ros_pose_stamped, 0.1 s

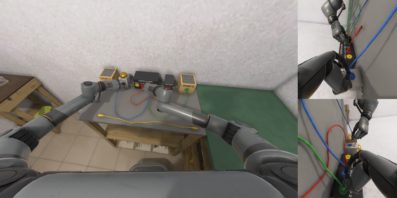R 641 -12 907, 74 -12 -67, 29 94 16, 2, tips 18 33 108, 25 57 110, 6 45 63, -14 44 56. L 668 215 915, 75 -14 -65, -2 97 -23, 2, tips 17 -33 108, 25 -57 109, 6 -45 62, -14 -43 55. Camera 125 -1 1447, 62 -1 -79, -1 -100 0
right_pose: {position: {x: 0.6411, y: -0.0117, z: 0.9070}, orientation: {x: 0.168, y: 0.897, z: 0.012, w: 0.408}}
right_gripper: {position: 0.0016}
right_thumb: {thumb_x: 0.0182, thumb_y: 0.0330, thumb_z: 0.1081}
right_index: {index_x: 0.0248, index_y: 0.0569, index_z: 0.1095}
right_middle: {middle_x: 0.0056, middle_y: 0.0452, middle_z: 0.0631}
right_ring: {ring_x: -0.0136, ring_y: 0.0435, ring_z: 0.0561}
left_pose: {position: {x: 0.6684, y: 0.2151, z: 0.9149}, orientation: {x: -0.056, y: 0.906, z: -0.103, w: 0.406}}
left_gripper: {position: 0.0016}
left_thumb: {thumb_x: 0.0173, thumb_y: -0.0330, thumb_z: 0.1081}
left_index: {index_x: 0.0248, index_y: -0.0567, index_z: 0.1094}
left_middle: {middle_x: 0.0056, middle_y: -0.0455, middle_z: 0.0624}
left_ring: {ring_x: -0.0136, ring_y: -0.0430, ring_z: 0.0553}

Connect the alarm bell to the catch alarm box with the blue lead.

right_pose: {position: {x: 0.6465, y: -0.0010, z: 0.8982}, orientation: {x: 0.150, y: 0.904, z: 0.021, w: 0.399}}
right_gripper: {position: 0.0000}
right_thumb: {thumb_x: 0.0206, thumb_y: 0.0440, thumb_z: 0.1034}
right_index: {index_x: 0.0238, index_y: 0.0442, index_z: 0.1010}
right_middle: {middle_x: 0.0056, middle_y: 0.0452, middle_z: 0.0632}
right_ring: {ring_x: -0.0136, ring_y: 0.0433, ring_z: 0.0566}
left_pose: {position: {x: 0.6743, y: 0.2030, z: 0.8989}, orientation: {x: -0.043, y: 0.906, z: -0.109, w: 0.408}}
left_gripper: {position: 0.0000}
left_thumb: {thumb_x: 0.0206, thumb_y: -0.0448, thumb_z: 0.1026}
left_index: {index_x: 0.0238, index_y: -0.0439, index_z: 0.1008}
left_middle: {middle_x: 0.0056, middle_y: -0.0455, middle_z: 0.0623}
left_ring: {ring_x: -0.0136, ring_y: -0.0431, ring_z: 0.0552}
